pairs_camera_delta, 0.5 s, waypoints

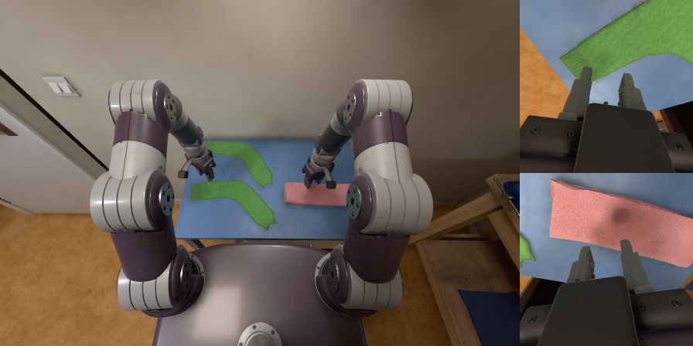R 202 35 833, 0 53 85, 91 -35 22, 36. L -209 6 844, 0 52 85, 82 49 -30, 37. Base. Head 0 58. Camera 1640, 0 -53 -85

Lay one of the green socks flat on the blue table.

R: position x=+0 y=+0 z=+0 rotation rx=+0.1 ry=+0.1 rz=+0.0 | L: position x=+0 y=+0 z=+0 rotation rx=+0.0 ry=-0.1 rz=+0.0 | base forward=+2 left=+103 turn_left=-0.1
